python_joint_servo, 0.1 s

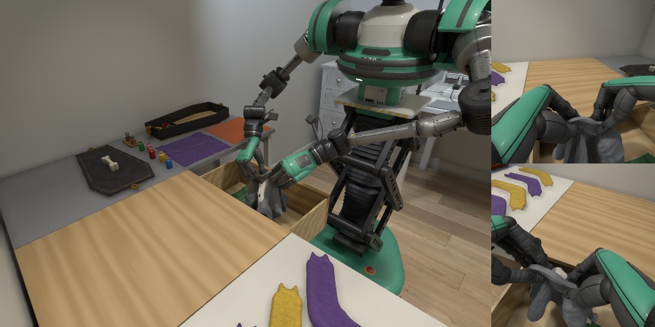R joints 20 43 -34 104 44 -54 44, 480 -140 825, -11 44 -89, 99 0 -12, 0, tips 15 36 126, 22 52 126, 4 51 126, -12 49 122, -28 49 109. L joints 72 29 -109 100 -11 -40 142, 479 -85 853, 15 -65 -74, -98 -2 -19, 3, tips 15 -36 126, 21 -54 127, 4 -53 126, -12 -47 122, -27 -48 110. Torso joints 304. Base. Camera 1037 405 1330, -58 -64 -50, -72 69 -5
right.servo_j([0.341, 0.744, -0.591, 1.814, 0.773, -0.941, 0.774])
right.gripper.move(0.000)
right.move_thumb(0.015, 0.036, 0.126)
right.move_index(0.022, 0.052, 0.126)
right.move_middle(0.004, 0.051, 0.126)
right.move_ring(-0.012, 0.049, 0.122)
right.move_little(-0.028, 0.049, 0.109)
left.servo_j([1.251, 0.505, -1.907, 1.754, -0.186, -0.706, 2.474])
left.gripper.move(0.003)
left.move_thumb(0.015, -0.036, 0.126)
left.move_index(0.021, -0.054, 0.127)
left.move_middle(0.004, -0.053, 0.126)
left.move_ring(-0.012, -0.047, 0.122)
left.move_little(-0.027, -0.048, 0.110)
torso.move(0.304)
base.move(0.000, 0.000, 0.000)

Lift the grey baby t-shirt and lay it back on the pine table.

right.servo_j([0.303, 0.763, -0.564, 1.797, 0.843, -0.865, 0.736])
right.move_thumb(0.015, 0.045, 0.124)
right.move_index(0.021, 0.045, 0.123)
right.move_middle(0.004, 0.049, 0.125)
left.servo_j([1.252, 0.509, -1.906, 1.758, -0.186, -0.705, 2.474])
left.gripper.move(0.000)
left.move_thumb(0.017, -0.063, 0.115)
left.move_index(0.020, -0.038, 0.120)
left.move_middle(0.005, -0.045, 0.122)
